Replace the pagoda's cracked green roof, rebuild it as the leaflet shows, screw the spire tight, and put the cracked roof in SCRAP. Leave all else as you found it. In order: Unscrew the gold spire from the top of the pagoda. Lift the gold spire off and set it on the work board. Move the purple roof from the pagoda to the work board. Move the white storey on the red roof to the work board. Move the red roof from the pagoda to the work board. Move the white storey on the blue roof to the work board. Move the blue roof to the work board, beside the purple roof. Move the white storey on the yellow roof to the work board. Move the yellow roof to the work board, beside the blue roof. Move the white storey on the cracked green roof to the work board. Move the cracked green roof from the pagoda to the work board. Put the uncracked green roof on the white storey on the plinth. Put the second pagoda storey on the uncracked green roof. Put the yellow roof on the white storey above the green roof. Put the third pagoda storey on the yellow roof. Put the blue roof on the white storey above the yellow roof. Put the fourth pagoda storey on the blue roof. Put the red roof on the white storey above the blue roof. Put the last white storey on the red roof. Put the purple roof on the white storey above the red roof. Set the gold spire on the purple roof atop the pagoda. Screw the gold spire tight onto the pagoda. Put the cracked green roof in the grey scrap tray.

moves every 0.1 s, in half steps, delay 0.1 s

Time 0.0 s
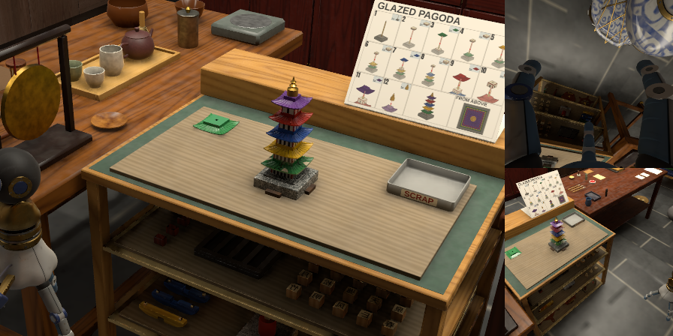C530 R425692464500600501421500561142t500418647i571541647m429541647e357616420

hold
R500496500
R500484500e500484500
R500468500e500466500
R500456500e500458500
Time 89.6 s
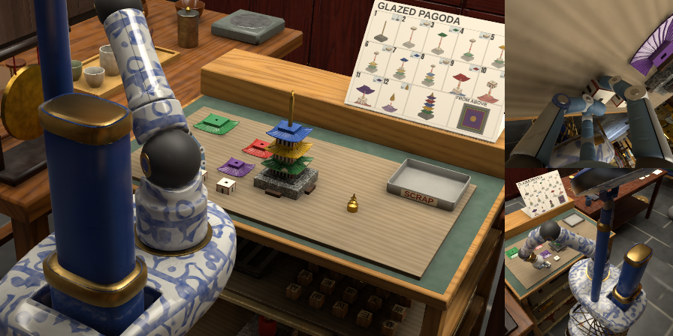C530 R471738653541589478579454459032t500517621i526512650m474511649e438620615

Rt500500502i508504500m492504500
Rt500500503i510506500m490506500
hold
Rt500500499i507505499m493505499
Ri500502498m499503498
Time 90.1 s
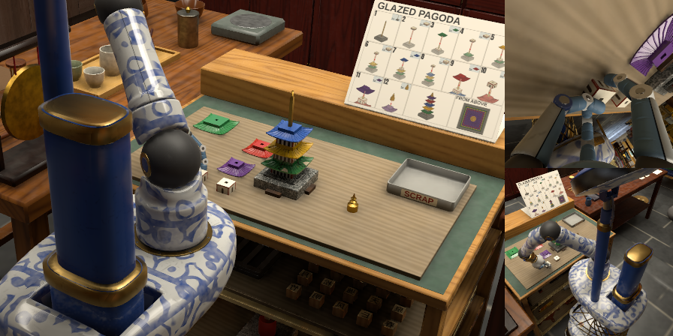C530 R471738653541589478579454459044t500516623i534516650m467515649e438620615

Rt500500498i498501498m502502498
Rt500500498i497500498
Rt500500499
Rm501501499
Ri500501499
hold
Rt500500501
R500496500
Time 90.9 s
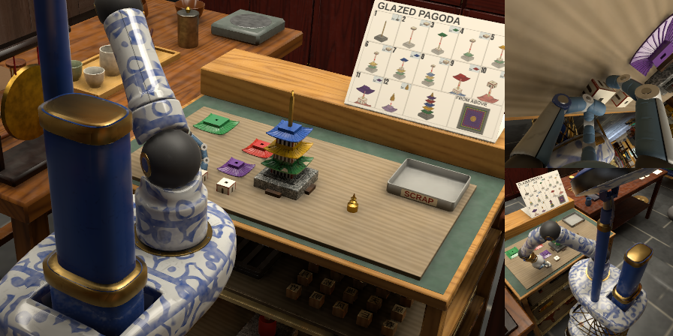C530 R471738653541589478579454459045t500517620i532519646m468519647e438620615

R500480500t500500501
R503462500t500500501
R513438503t500499502
R528420508t500499502
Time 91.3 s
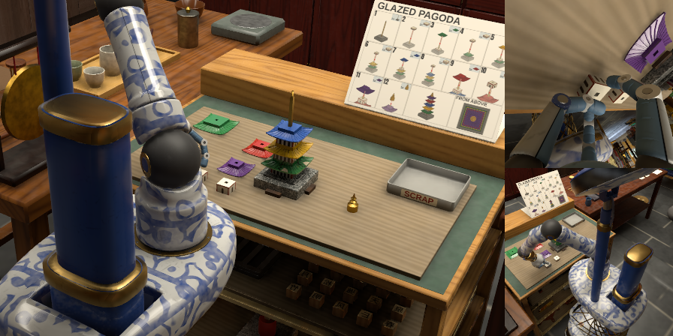C530 R471732653541589478579454459045t500517622i533519646m468519647e440615611

R549420513500502500500
R565428519t500501498
R573434522498504499500t500501497
R573434522
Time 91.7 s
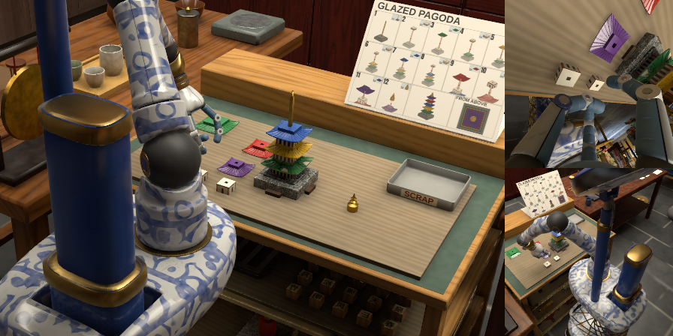C530 R481717656540589479579454458044t500516623i533519646m468519647e446609607

R573434520500502500500
R575434519500502500500
R579440515500504500500
R581448506
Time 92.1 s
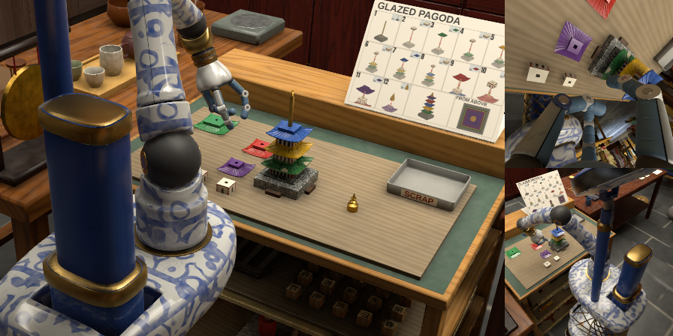C530 R499700662539589477578455456045t500517620i533519646m468519647e457606606

R587468484
R587492466
R576512460t500500501
R564524462
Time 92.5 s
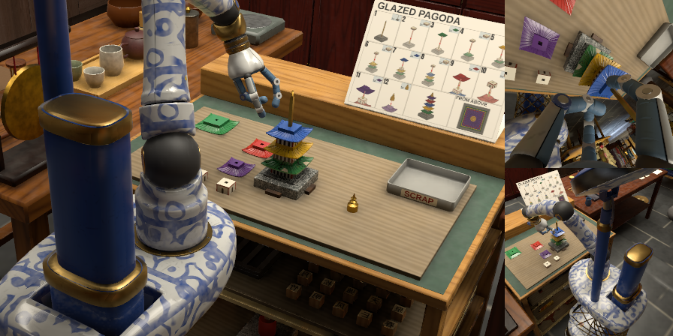C530 R518695658539589477577455455045t500517621i533519646m468519647e464604605

R543532474t500499502
R522532487
R507520495t500499502
Rt500500501
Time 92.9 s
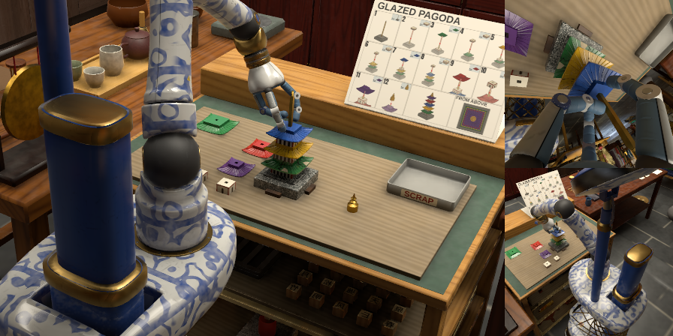C530 R526701653539589477577455455045t500516622i533519646m468519647e466605606

Rt500501498
Rt500501497
Ri491495500m509495500
Ri493496502m507495502
Ri493496501m508495501
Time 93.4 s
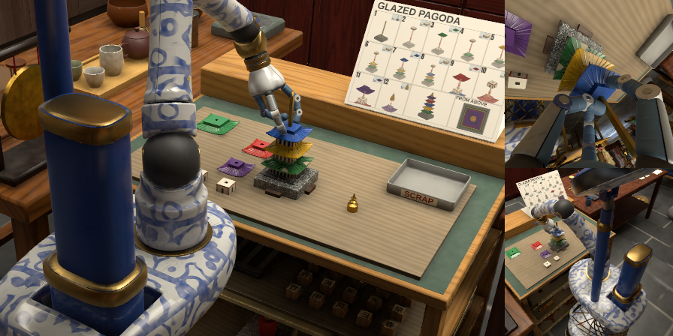C530 R526702653539589477577454455040t500517620i529517647m471517647e466605607

Ri493496501m508495501
Ri492495501m509495500
Ri491495500m510494499
Rt500500501i490495499
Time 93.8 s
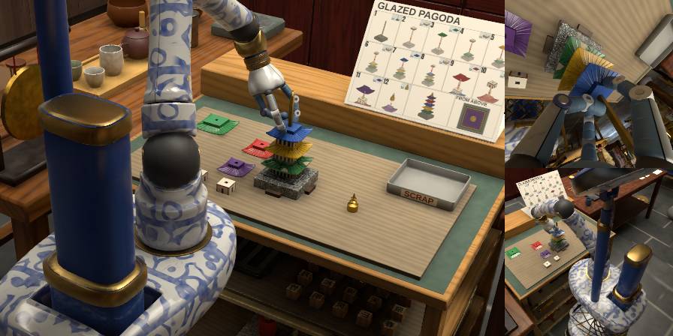C530 R526701653540589477577454456037t500517620i528516649m473515649e466605607

Rm510495498
Ri490496498
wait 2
R504502498
R505492497
R505470497
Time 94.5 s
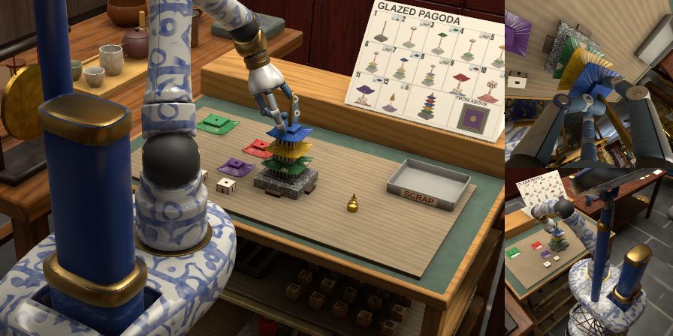C530 R526701653540589477577454456035t500517621i527513650m473513650e466605606

R501444498
R501422498t500499498
R503410500
R502408501t500499498
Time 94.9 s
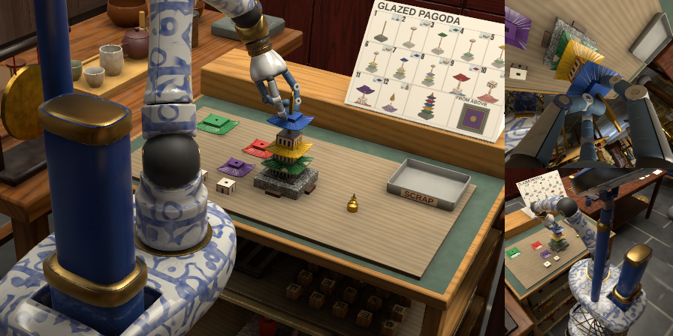C530 R527688653539589478577455455033t500516621i527512650m474511650e467601599

R500412500t500501498
R500432500t500501500
R500454500
R502478501
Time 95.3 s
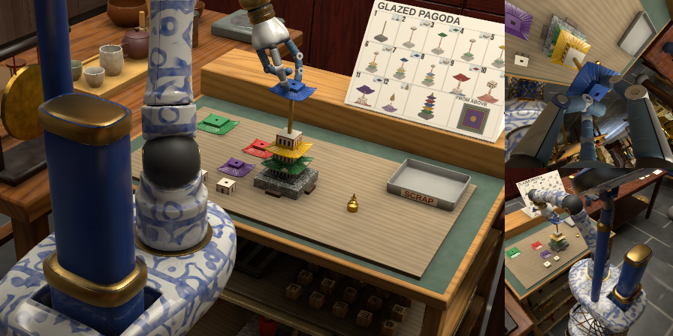C530 R527671653539589478577455455034t500516619i527512650m473511650e467598595

hold
R500498500
hold
R497498500
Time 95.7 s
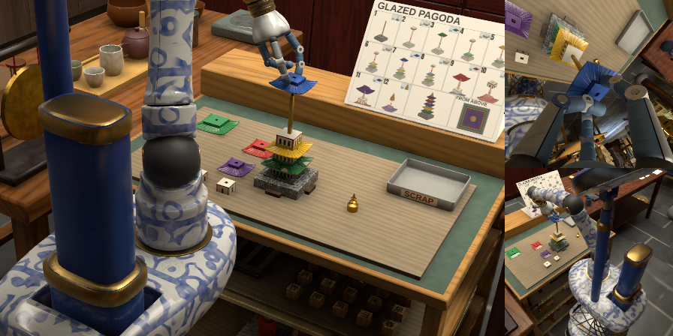C530 R527669653539589477577455456034t500517620i527512650m473511650e467598595

R484498510
R466496521498500499500
R442494535497500497500
R426494544497500497500
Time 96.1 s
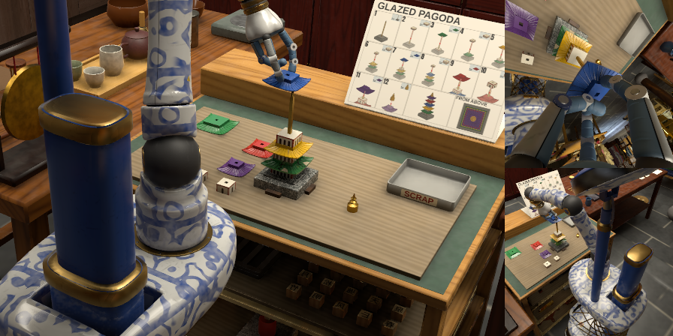C530 R521668656540589477577454456034t500516620i527512650m473511650e466599596

R416498549496500499500
R413508550496500499500
R417524548496500499500
R423540545496500499500
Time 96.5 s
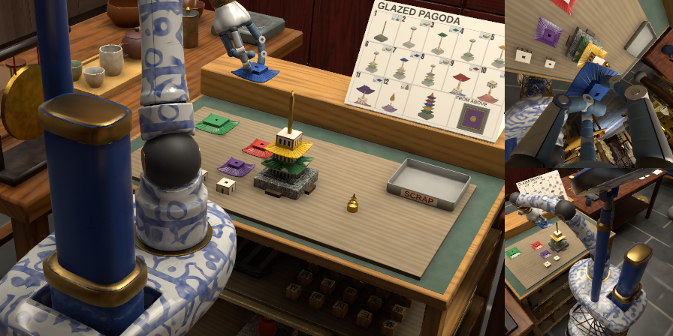C530 R503669666541587474576451457034t500517620i527512650m473511650e460603602

R435558539
R445572534
R454584526
R463590521
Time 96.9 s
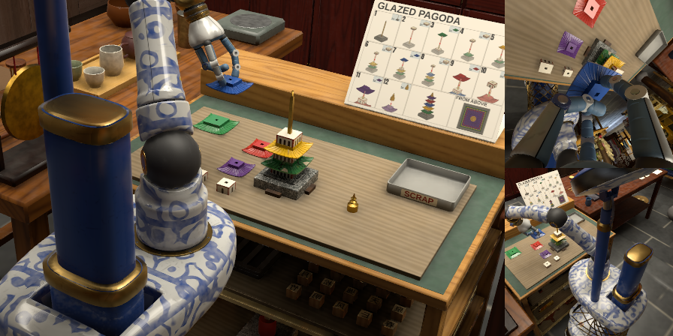C530 R487686675542587472576450458034t500517620i527512650m474511650e452613613

R469592518
R470592517
R469592518
R469592518
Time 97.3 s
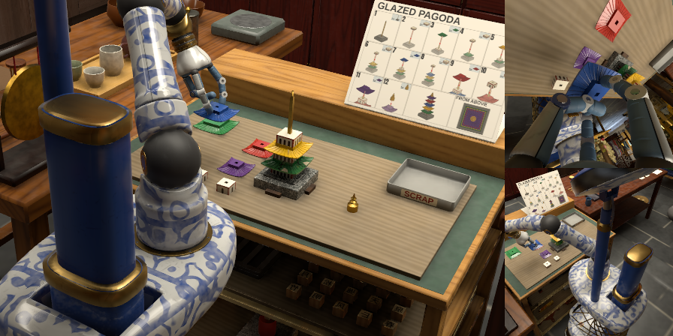C530 R481704678542587472576450458034t500517620i527512650m474511650e449620619

R469592518
R470592517
R477586512
R485576508
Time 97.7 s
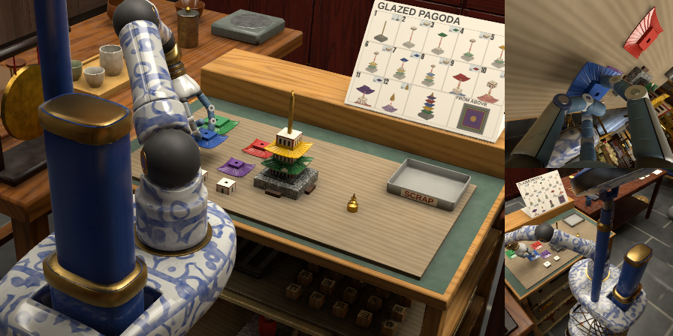C530 R475725682542587472576450458034t500516620i527512650m474511650e445632626

R493556502
R499534502
R500514500
hold
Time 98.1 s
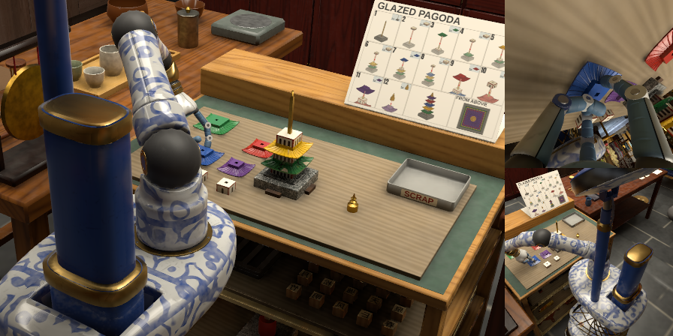C530 R473736682541587472576450458034t500517620i527512650m473511650e444640630

hold
Rt500500501i508505500m493504500
Rt500500502i511506500m489506500
hold
R501500498t500500502i507505499m492506499
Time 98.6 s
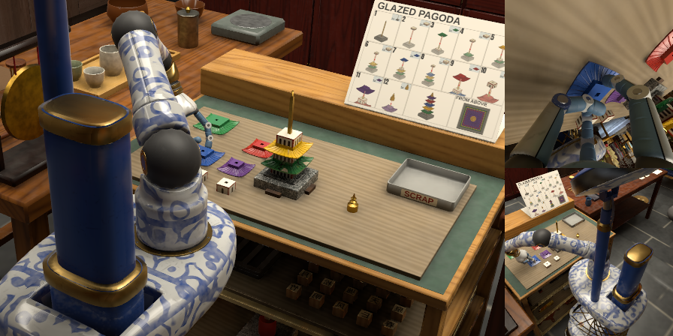C530 R473736683541587473576451458044t500517621i534516650m467515650e443640630

Rt500500502i500502498m499503498
R500500500t500499502m502503497
Ri497500498
Rt500500498
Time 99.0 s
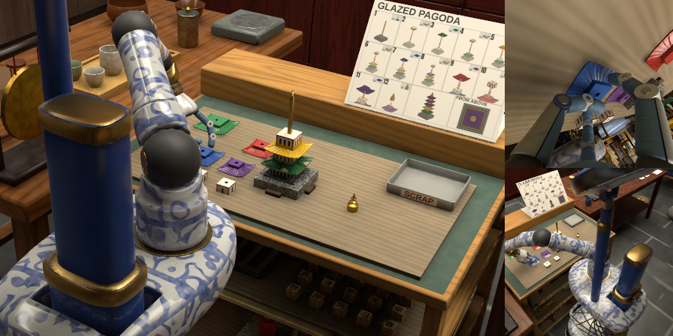C530 R473736682541587473576451458048t500516623i535519648m465519648e443640630

hold
Rt500500497i500501499
Rt500500498
hold
R500496500
R500478500
R504456498t500500501
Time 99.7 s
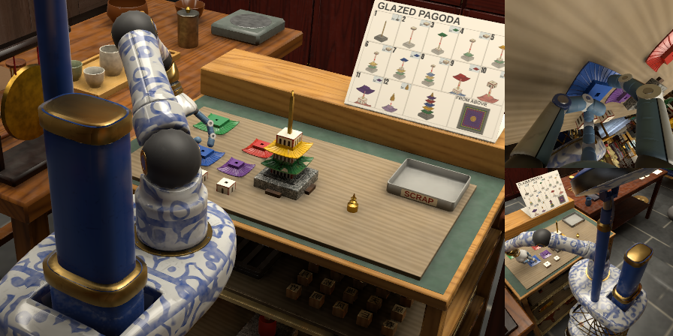C530 R473736683541587473576451458048t500516620i534520647m465520647e444640630

R520432488
R538418477503500500500t500500501
R558424465t500500501
R573436457502500501500t500500502
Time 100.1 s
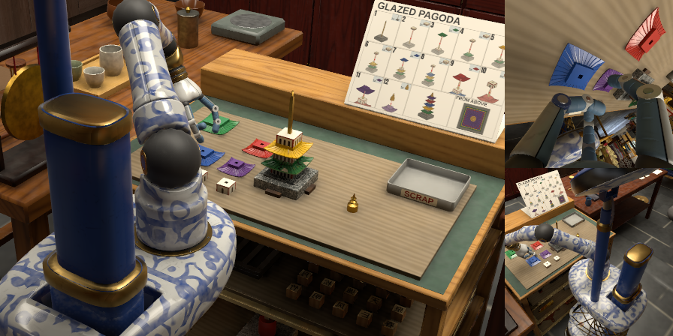C530 R478722680541587474576451457048t500516621i534520647m465520647e445629625

R580442455502500501500
R581442454503500503500t500500502
R583444452
R584452451502502501500t500500498
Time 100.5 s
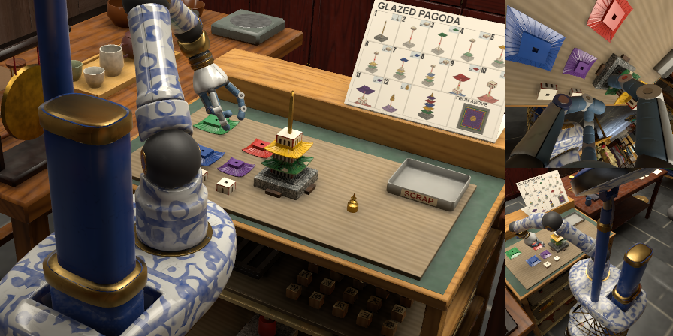C530 R495709671540589477577454456048t500516623i534520647m465520647e453615616

R587468448
R588488446
R585508449t500500499
R574524456t500500499
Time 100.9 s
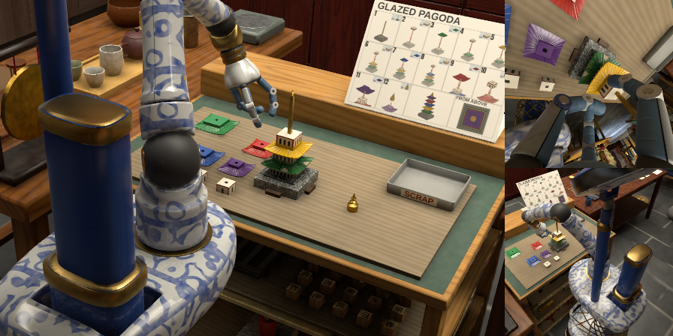C530 R514702660539589477577455455048t500516621i534520647m465520647e461607609

R549532471
R524534484
R508522494
Rt500500501
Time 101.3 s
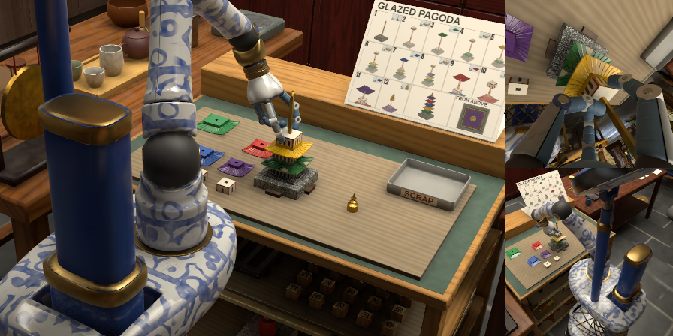C530 R526709653539589477577454455048t500516620i534520647m465520647e465608610

hold
hold
Rt500500502i492495500m508495500
Ri491495501m510495500
Rt500499502i491495500m510495500
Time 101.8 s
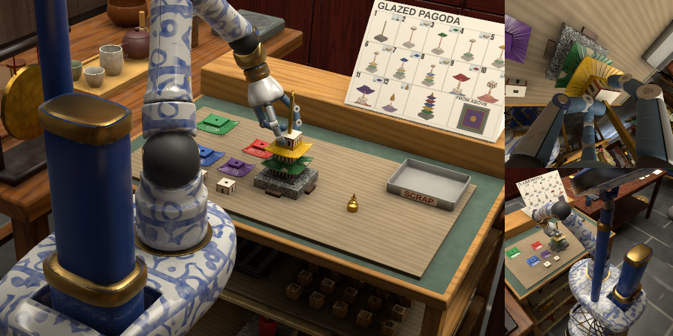C530 R526709653539589477577454455046t500517621i533519647m466519647e465608610

Rt500499500i490495500m510495500
Rt500497500i489494499m511494499
Rt500494502m512494498
Rt500492503m511496498
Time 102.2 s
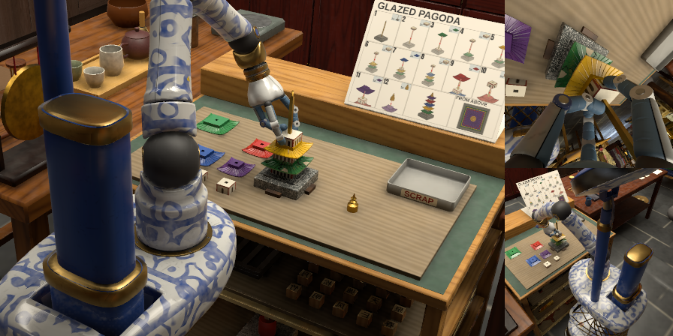C530 R526709653540589477577454455037t500515622i529516649m472515649e465608610

Rt500495501i489497498
Rt500498498
hold
hold
hold
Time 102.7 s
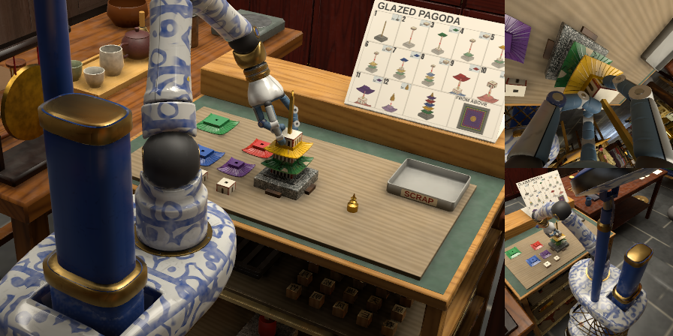C530 R526709653540589477577454455034t500510621i529515649m472515649e465608610

R503492500
R504476498
R504448498
R501424498m511499498
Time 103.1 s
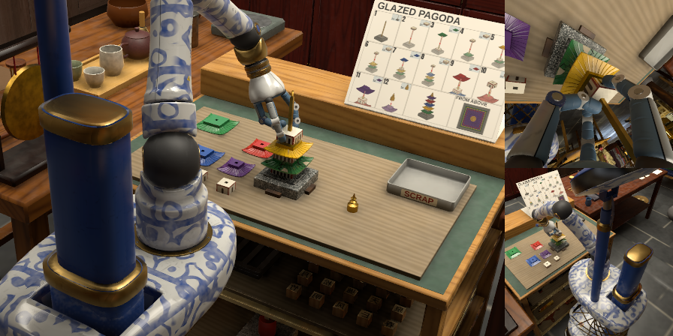C530 R527705653539589477577454455033t500510621i529514649m472513649e466607609

R500410500
R500404500500500500500
R503402500
R503408500
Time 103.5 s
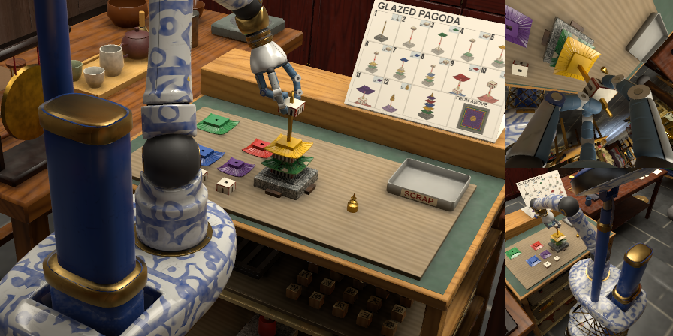C530 R527682653539589478577455455033t500510621i529514649m472513649e466600598

R500428500
R500452500
R500476500
R502492501
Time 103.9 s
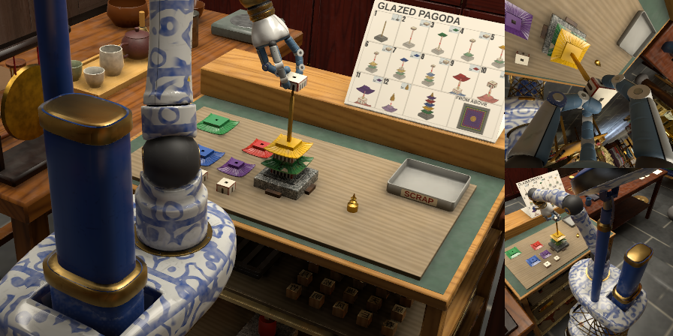C530 R527671653539589478577455455033t500510621i529514649m472513650e467598595

hold
hold
R479498503
R454496505
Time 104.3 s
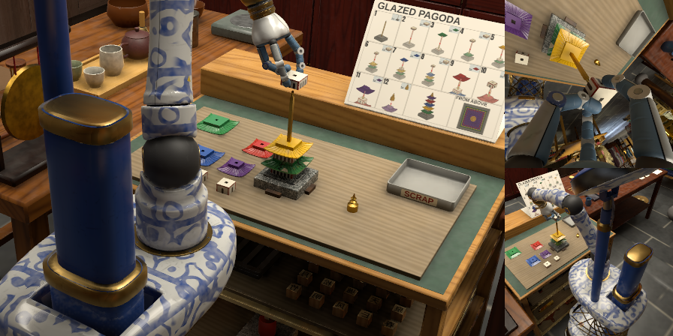C530 R525670653539589477577455455033t500510620i529514649m472513650e466598595

R426494510498500499500
R406494515
R398500518498500499500
R396510517
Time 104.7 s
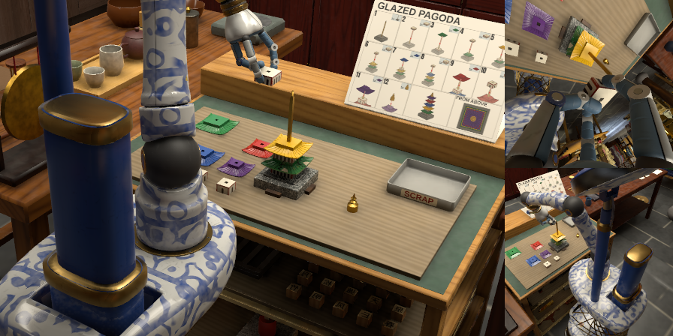C530 R509670655540589477577454456033t500510620i529514649m472513650e463597593

R399526517497498500500
R406542515
R415558514
R424572512
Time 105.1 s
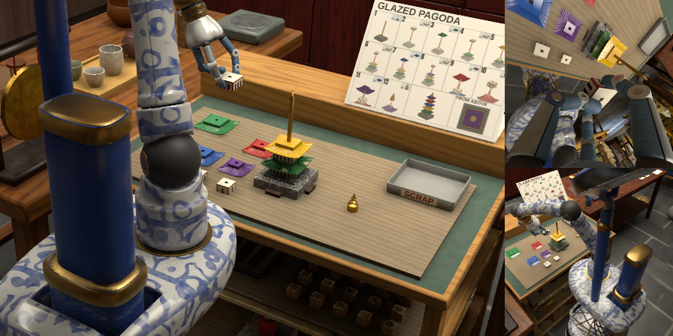C530 R485679659541588476577453457033t500510621i529514649m472513650e454600596

R434582510
R441586508
R444588507
R445590509
